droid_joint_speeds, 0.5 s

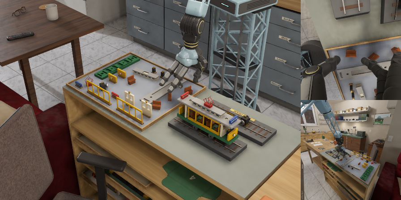R joints -45 45 -12 107 15 28 25, 586 378 935, 4 0 -100, 100 -1 4, 62, tips 0 -44 176, 30 122 159, 0 41 178, -30 125 157. Torso joints 632. Camera 1609 1631 1957, -45 -69 -57, -83 56 -2

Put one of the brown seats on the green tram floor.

[0.03, 0.08, 0.04, -0.03, 0.02, -0.05, -0.02, 0.70, 0.000, 0.018, 0.000, 0.000, 0.000, 0.002, 0.000, -0.018, 0.000, 0.000, 0.000, 0.000, 0.000]
